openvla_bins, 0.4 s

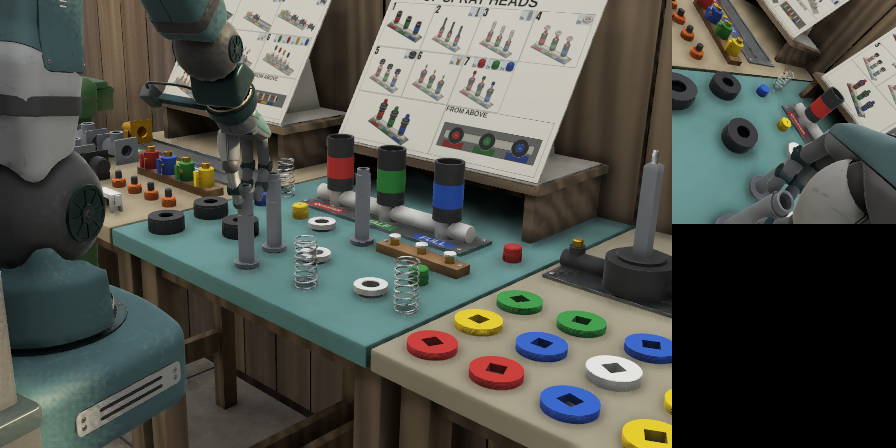R -122 -41 1098, -1 95 32, 35 -29 89, 22, tips 15 27 125, 24 64 126, 6 65 126. Base. Camera 413, 1 -95 -32

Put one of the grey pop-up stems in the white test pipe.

128 128 128 128 128 128 36 128 128 127 128 127 128 128 124 128 128 128 128
